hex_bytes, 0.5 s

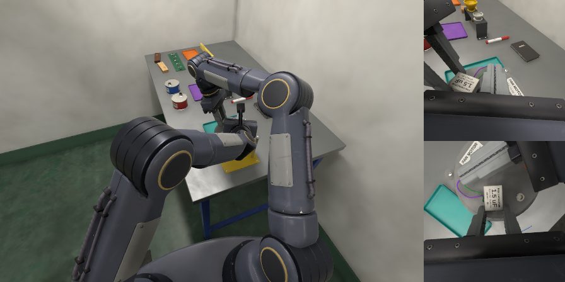R 40 520 536, 34 93 -16, -42 -1 -91, 27. L 108 511 538, 12 39 91, 99 0 -13, 1. Camera 700, 0 77 64, 100 0 0

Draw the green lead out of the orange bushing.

800800800800800800FFF8207F983480782380CC5F
